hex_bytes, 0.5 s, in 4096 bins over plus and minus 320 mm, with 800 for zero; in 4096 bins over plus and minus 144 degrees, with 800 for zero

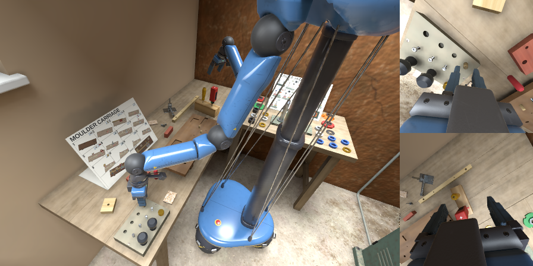R 142 492 1331, -26 93 28, 73 0 68, 94. L -184 732 440, 0 100 0, -10 0 99, 30. Base. Camera 814, 5 63 78, 100 -8 0

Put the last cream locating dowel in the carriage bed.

8008008008008008000008097F58DE80A7FD7F9AD4800800800
